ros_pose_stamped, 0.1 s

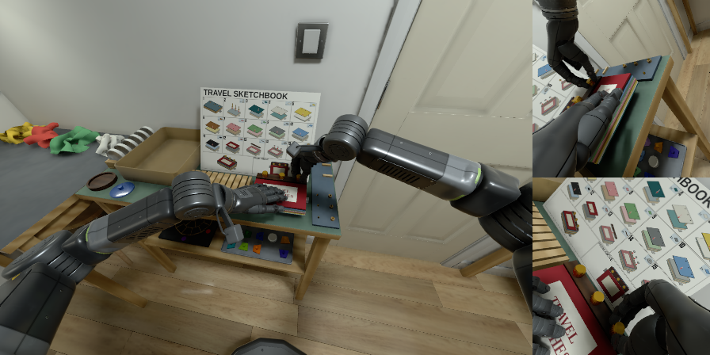R 588 -65 879, -1 7 -100, 94 35 2, 8, tips 11 35 124, 25 56 125, 7 60 126, -10 43 56, -22 42 51. L 454 55 832, 9 -8 -99, -67 73 -12, 30, tips 56 -104 75, 27 -143 96, 4 -153 102, -18 -145 98, -40 -123 85. Base. Head 4 33. Camera 170 6 1259, 73 6 -68, 7 -100 -1
right_pose: {position: {x: 0.5883, y: -0.0651, z: 0.8789}, orientation: {x: -0.568, y: -0.822, z: -0.026, w: 0.022}}
right_gripper: {position: 0.0084}
right_thumb: {thumb_x: 0.0112, thumb_y: 0.0348, thumb_z: 0.1239}
right_index: {index_x: 0.0247, index_y: 0.0560, index_z: 0.1253}
right_middle: {middle_x: 0.0068, middle_y: 0.0603, middle_z: 0.1264}
right_ring: {ring_x: -0.0098, ring_y: 0.0428, ring_z: 0.0555}
right_little: {little_x: -0.0224, little_y: 0.0420, little_z: 0.0507}
left_pose: {position: {x: 0.4536, y: 0.0548, z: 0.8317}, orientation: {x: -0.363, y: 0.930, z: -0.053, w: 0.026}}
left_gripper: {position: 0.0297}
left_thumb: {thumb_x: 0.0559, thumb_y: -0.1035, thumb_z: 0.0749}
left_index: {index_x: 0.0271, index_y: -0.1433, index_z: 0.0965}
left_middle: {middle_x: 0.0044, middle_y: -0.1532, middle_z: 0.1017}
left_ring: {ring_x: -0.0180, ring_y: -0.1450, ring_z: 0.0976}
left_little: {little_x: -0.0397, little_y: -0.1227, little_z: 0.0850}
base: {forward: 0.0000, left: 0.0000, turn_left: 0.000}
head: {pan: 0.068, tilt: 0.571}

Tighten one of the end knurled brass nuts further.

right_pose: {position: {x: 0.5894, y: -0.0659, z: 0.8778}, orientation: {x: -0.568, y: -0.822, z: -0.025, w: 0.022}}
right_gripper: {position: 0.0081}
right_thumb: {thumb_x: 0.0111, thumb_y: 0.0338, thumb_z: 0.1239}
right_index: {index_x: 0.0247, index_y: 0.0570, index_z: 0.1254}
right_middle: {middle_x: 0.0067, middle_y: 0.0609, middle_z: 0.1270}
right_ring: {ring_x: -0.0106, ring_y: 0.0426, ring_z: 0.0556}
right_little: {little_x: -0.0225, little_y: 0.0418, little_z: 0.0511}
left_pose: {position: {x: 0.4512, y: 0.0576, z: 0.8214}, orientation: {x: -0.364, y: 0.931, z: -0.024, w: 0.010}}
left_gripper: {position: 0.0147}
left_thumb: {thumb_x: 0.0560, thumb_y: -0.1039, thumb_z: 0.0752}
left_index: {index_x: 0.0272, index_y: -0.1432, index_z: 0.0965}
left_middle: {middle_x: 0.0044, middle_y: -0.1316, middle_z: 0.1202}
left_ring: {ring_x: -0.0179, ring_y: -0.1444, ring_z: 0.0982}
left_little: {little_x: -0.0400, little_y: -0.1220, little_z: 0.0856}
base: {forward: -0.0001, left: 0.0000, turn_left: 0.000}
